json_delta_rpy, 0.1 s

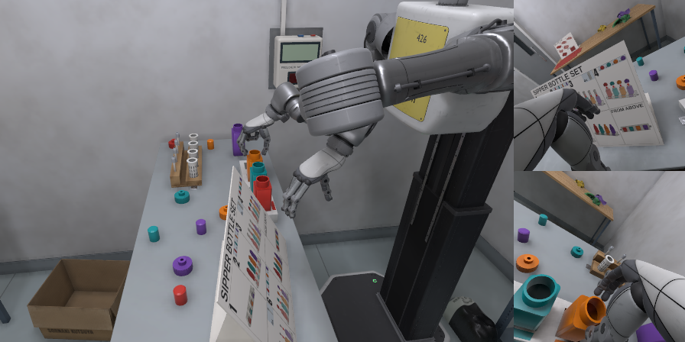R 484 -266 145, 0 0 -100, 98 -22 0, 50, tips 13 18 134, 26 84 135, 7 84 135, -11 45 68. L 403 140 207, 0 0 -100, -94 -34 0, 104, tips 9 10 133, 25 -112 135, 6 -113 135, -11 -113 131. Base. Camera 623 790 696, -12 -85 -51, -99 14 1

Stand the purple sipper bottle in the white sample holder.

{"right": {"position": {"x": 2.6, "y": -18.9, "z": 5.8}, "rotation": {"roll": 0.0, "pitch": 0.0, "yaw": 0.3}, "grip": 0.55, "ring": {"ring_x": 0.0, "ring_y": -1.2, "ring_z": 1.5}}, "left": {"position": {"x": 0.1, "y": 0.3, "z": -0.1}}}
